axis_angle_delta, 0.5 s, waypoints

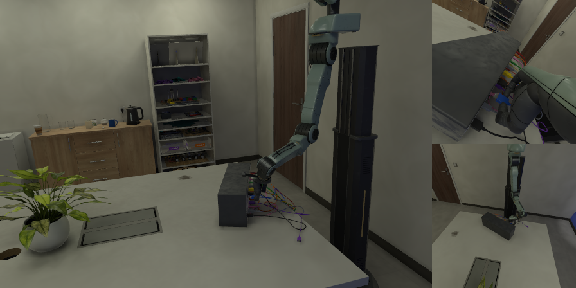R 484 111 863, 12 -7 -99, -28 -96 4, 6, tips 22 37 128, 24 72 131, 8 54 75, -13 52 67. Base. Camera 927 1598 1574, -16 -95 -26, -98 18 -5

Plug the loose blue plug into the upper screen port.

position: 0.6 -0.1 0.0; rotation: -0.32 -0.94 0.09 0.3; gripper: 0.0; thumb: 0.2 0.9 -0.3; index: 0.2 -0.9 -0.4; middle: 0.0 0.0 0.1; ring: 0.0 0.0 0.0
base: 0.0 0.0 0.0
